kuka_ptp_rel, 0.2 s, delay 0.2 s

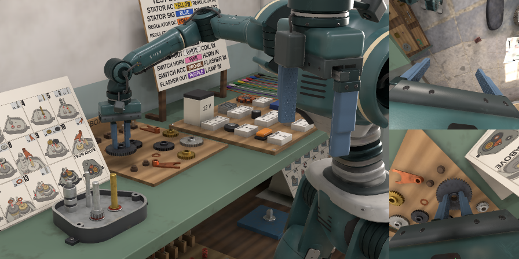R joints 84 79 -104 93 -93 70 -76, 406 -477 72, 1 0 -100, 100 2 1, 23. L joints 0 123 13 94 125 -99 11, 363 446 418, 0 0 -100, 0 100 0, 110. Torso joints 460. Base. Camera 696 994 635, -31 -89 -33, -95 33 0

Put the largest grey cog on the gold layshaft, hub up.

R: PTP_REL {A1 1.03, A2 -3.45, A3 2.04, A4 4.72, A5 -0.33, A6 3.37, A7 8.06}
R: GRIP(0.0)
